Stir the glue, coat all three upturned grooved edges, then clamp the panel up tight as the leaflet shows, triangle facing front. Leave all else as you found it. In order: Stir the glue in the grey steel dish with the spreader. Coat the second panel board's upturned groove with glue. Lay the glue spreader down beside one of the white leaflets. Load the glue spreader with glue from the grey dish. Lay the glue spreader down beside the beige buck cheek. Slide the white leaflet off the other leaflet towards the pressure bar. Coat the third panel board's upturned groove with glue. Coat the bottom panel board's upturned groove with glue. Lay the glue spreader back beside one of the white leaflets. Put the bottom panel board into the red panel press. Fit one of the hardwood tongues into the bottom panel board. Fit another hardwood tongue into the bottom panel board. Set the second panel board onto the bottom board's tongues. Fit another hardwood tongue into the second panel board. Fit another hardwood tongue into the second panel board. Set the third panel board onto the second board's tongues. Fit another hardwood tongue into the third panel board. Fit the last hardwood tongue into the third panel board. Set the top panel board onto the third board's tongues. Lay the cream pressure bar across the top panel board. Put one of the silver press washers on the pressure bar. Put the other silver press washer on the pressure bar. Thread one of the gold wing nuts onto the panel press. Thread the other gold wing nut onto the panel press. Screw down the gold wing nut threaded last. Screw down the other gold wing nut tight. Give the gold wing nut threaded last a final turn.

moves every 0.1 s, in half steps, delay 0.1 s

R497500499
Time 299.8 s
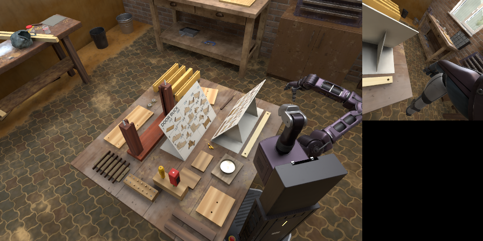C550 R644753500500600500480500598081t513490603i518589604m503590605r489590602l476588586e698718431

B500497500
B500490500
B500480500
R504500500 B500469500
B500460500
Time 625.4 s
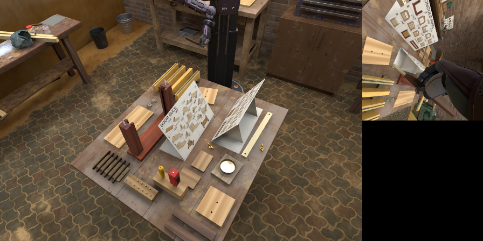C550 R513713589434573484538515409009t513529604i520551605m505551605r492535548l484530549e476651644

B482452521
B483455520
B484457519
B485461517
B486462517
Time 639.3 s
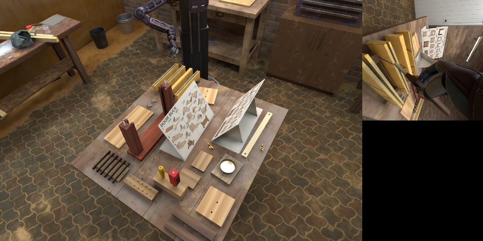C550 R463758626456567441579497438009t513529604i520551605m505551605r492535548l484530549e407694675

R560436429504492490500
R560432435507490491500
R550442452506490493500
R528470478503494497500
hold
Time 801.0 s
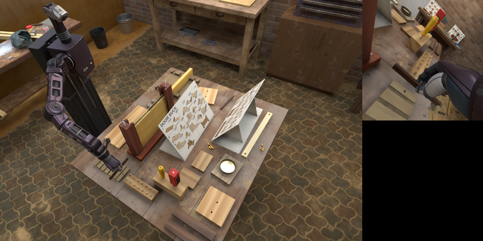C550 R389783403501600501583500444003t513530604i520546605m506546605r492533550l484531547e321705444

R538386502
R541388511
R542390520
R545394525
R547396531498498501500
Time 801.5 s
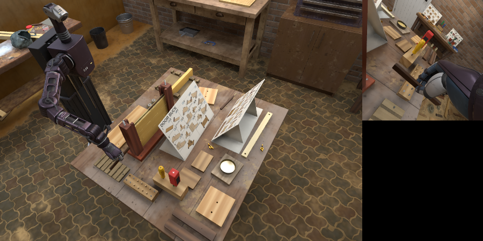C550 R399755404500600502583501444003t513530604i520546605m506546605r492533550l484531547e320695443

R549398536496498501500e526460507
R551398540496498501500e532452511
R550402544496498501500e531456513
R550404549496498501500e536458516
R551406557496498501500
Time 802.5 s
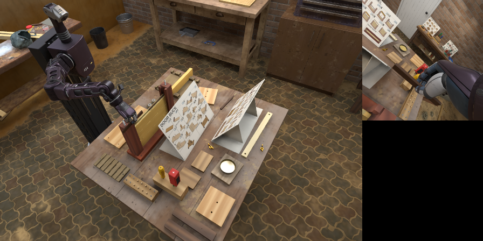C550 R424710430499600496584499446003t513531604i520546605m506546605r492533550l484531547e337675451

R530502607498500501500e523482519
R516534604e513494510
R500564591502500499500e506510500
R488584578504502499500e501524493
R479594567504502499500e498530490
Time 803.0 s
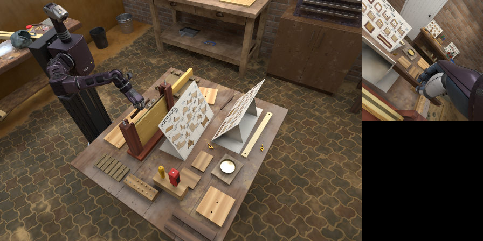C550 R429717454498600496584499446003t513531604i520546605m506546605r492533550l484531547e343672455

R476598557504502499500e498536490
R472594543504502499500e496538489
R471584529504502499500e491534488
R471560503
R475538486503500501500
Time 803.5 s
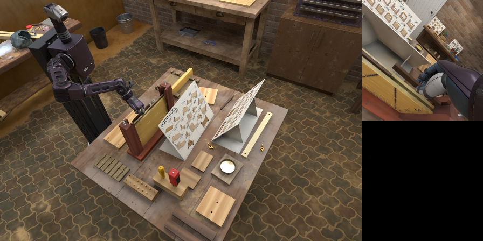C550 R422741464500600498583499445003t513531604i520546605m506546605r492533550l484531547e342681452

R483516483
hold
hold
hold
R501504504496500500500
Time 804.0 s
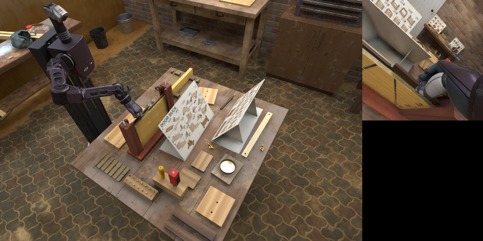C550 R420743462499600499583500445003t513531604i520546605m506546605r492533550l484531547e340682451

R501510504491498499500
R500512504
R499510503496500500500
R499508503
R499508503
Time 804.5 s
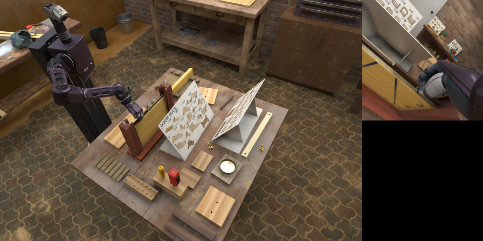C550 R421746462499600495584498445003t513531604i520546605m506546605r492533550l484531547e341683451

R499506503
R499506503
hold
hold
R499502503
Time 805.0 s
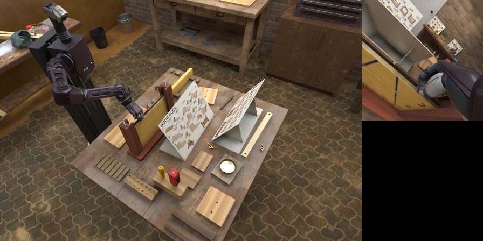C550 R420747462500600495584497445003t513531604i520546605m506546605r492533550l484531547e341684451

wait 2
Rt500506499i499497499m500497499l500500501
Rt500499500i500499500m500499500l500500501
Rt500498500i500502500m500502500l501500500
Rt500495500i500504500m500504500l501500500
Rt500492500i500510500m500510499r500500501l500501500
Rt500492500i500512500r500500502
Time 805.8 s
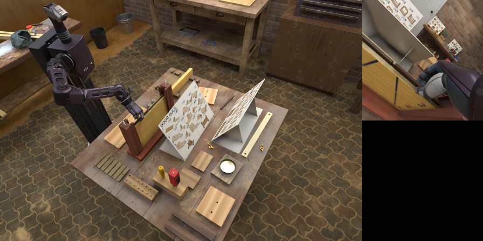C550 R420747462500600495584497445009t513527604i520548605m506549606r492533549l483531548e341684451

Rt500497500i500511500r500501504
Ri500506500r500500504l500501501
Ri500499500m499500500
hold
Rr500500502l500500501
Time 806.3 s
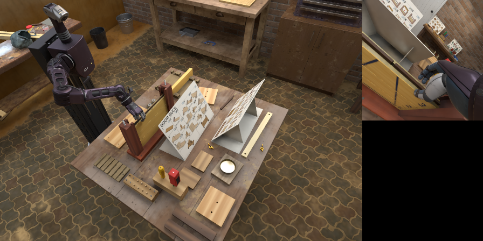C550 R420748462499600495583498445022t513523604i520558605m505557605r492533554l483532549e341684451

hold
Rl500501501
R499494503t500493500i500506500m500507500
R498476505t500488500i500511500m500512500
R496456512500498500500
R488450546497494499500
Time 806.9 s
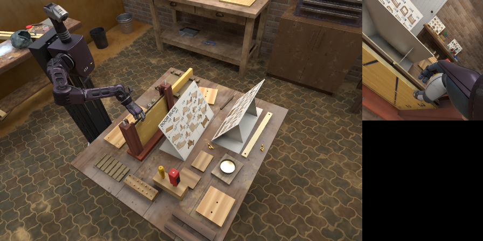C550 R420746462499600495584498445032t513517604i520562605m505562605r492534556l482533550e341684451

R479460582496490500500e505472507
R478482606496486501500e524478516
R482506611499484503500e538488524
R490538605501486502500e547510526
R499562593501488504500
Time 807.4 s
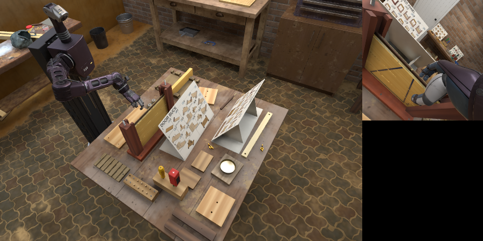C550 R416739481500600493588497453044t513511604i520568605m505568605r492534556l482533550e344679454

R506578584501490504500
R511586580501492502500
R512586577503494501500
R511584580e559554552
R510580584500498500500
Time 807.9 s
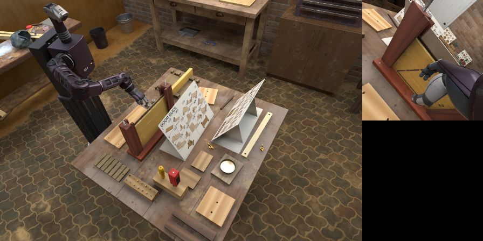C550 R418758502498600493592499460045t513511604i520568605m505568605r492534556l482533550e359689463

R509572581497498499500e559534571
R505546556499498498500e537518550
R501518523e515502520
R497502503
hold
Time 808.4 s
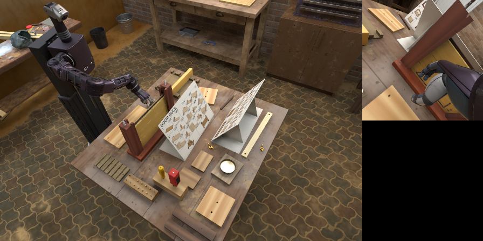C550 R420773517499600493592499461045t513511604i520568605m505568605r492534556l482533550e370696476

hold
hold
hold
B501505498
B502514495
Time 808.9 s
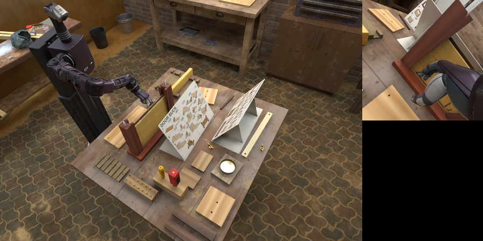C550 R420772517499600494592499462045t513511604i520568605m505568605r492534556l482533550e370696476

B503524491
B504533488
B506541485
B508549482
B509556479
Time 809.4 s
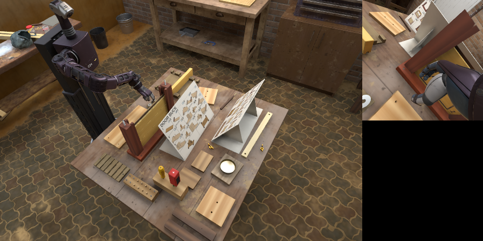C550 R425772526499600494591498458045t513511604i520568605m505568605r492534556l482533550e374696490

B509562477
B510565476
B510568475
B510569475
B511569474
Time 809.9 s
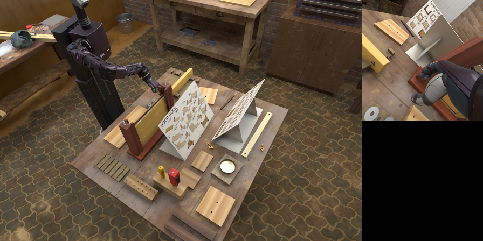C550 R438772546498600494586499450045t513511604i520568605m505568605r492534556l482533550e384696515

B511567475
B510565476
B509559478
B508554480
B507548483
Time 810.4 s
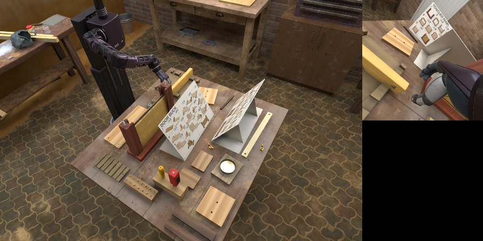C550 R453772565497600494582499442045t513511604i520568605m505568605r492534556l482533550e396696537

B505539486
B504531489
B503522492
B502511496
hold
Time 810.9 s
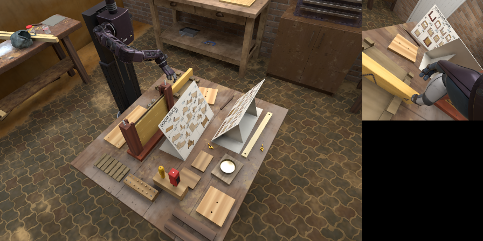C550 R461772574497600494579499439045t513511604i520568605m505568605r492534556l482533550e402696547

hold
hold
hold
hold
hold
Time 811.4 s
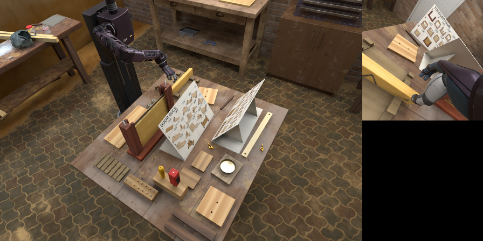C550 R460772573497600494579499439045t513511604i520568605m505568605r492534556l482533550e402696547

hold
hold
R517510527504496499500
R537524554506494498500
R548532571506492498500
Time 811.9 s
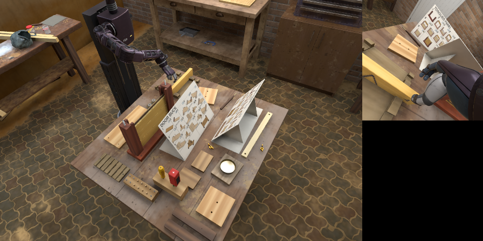C550 R461773575498600495580499439045t513511604i520568605m505568605r492534556l482533550e402697548

R548532571506494498500e544530551
R547532568505494496500e544528556
R544530562503494497500
R528518543
R512506519
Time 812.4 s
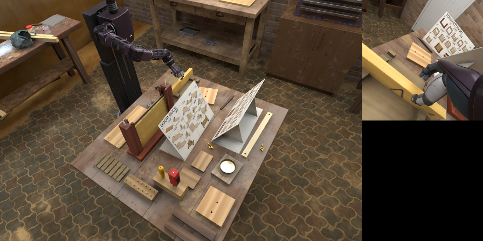C550 R473781591499600499583500444045t513511604i520568605m505568605r492534556l482533550e413705561

hold
R498498501
hold
R499508503
R501524502502500499500
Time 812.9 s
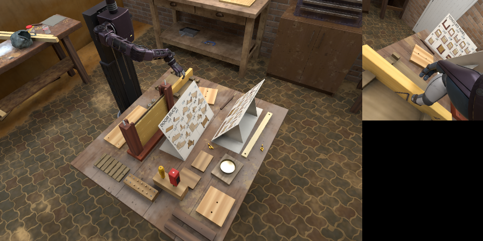C550 R475782593500600499583500444045t513511604i520568605m505568605r492534556l482533550e414707563

R499536503
R499540503
R499540503
R499542503
R498532501
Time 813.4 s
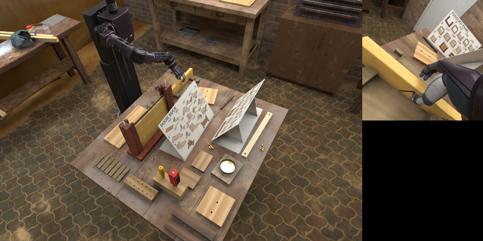C550 R475790594500600500583500444045t513511604i520568605m505568605r492534556l482533550e414712564

R498516501
hold
hold
hold
Rt500513500i500488500m500489500
hold
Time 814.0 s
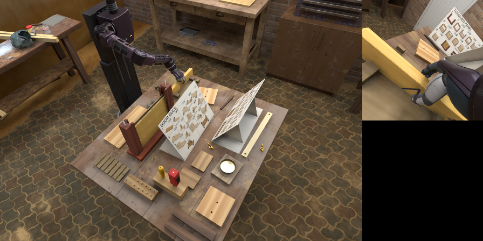C550 R475795594500600500583500444045t513511604i520568605m505568605r492534556l482533550e413716565

Rt500512500i500488500m500488500
Rt500503500m500495500
Rt500498500i499499500m501500500
Rt501510497i499495498m500496498r500500499l500500499
Rt502522493i498490497m500492497r500500497l500500498
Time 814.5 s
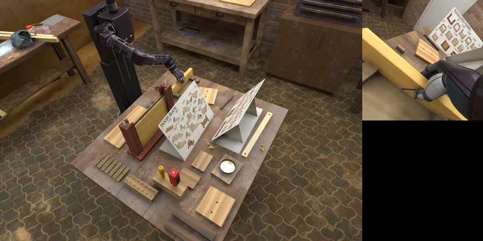C550 R475795593500600500583500444024t513521605i520557606m505557605r492534556l482533550e413716565

Rt503529488i498486495m499487494
Rt503526489l501500498
Rt503527489i498484495m499486495r500500498l501500498
Rr500500498
Rt503526489r500500498l500500498
Rr499500498l500500498
hold
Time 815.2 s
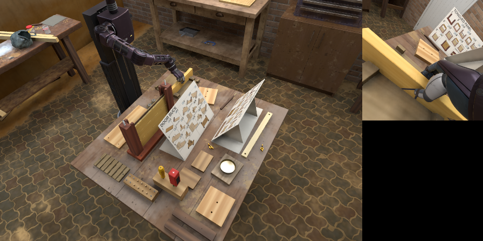C550 R475795593500600500583500444019t513524604i520556605m505556605r492533551l483533546e413716565

Rt503527489r500500498l500500498
R498500501
hold
Rm500487494r500501499l500501499
hold
hold
Rl501499503
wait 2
Rl501498502
